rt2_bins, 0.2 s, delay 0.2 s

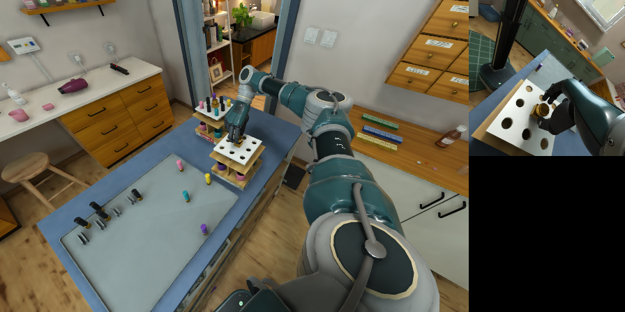R 548 -405 224, -3 4 -100, -35 93 5, 36, tips 15 21 124, 24 72 125, 6 72 125, -10 40 66, -21 39 59. Base. Head -39 48. Camera 158 -56 714, 50 -42 -76, -63 -78 2

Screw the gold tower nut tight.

0 128 128 128 130 129 141 172 128 131 128 128 125 128 128 125 128 128 128 128 128 128 128 128 128 128 128 128
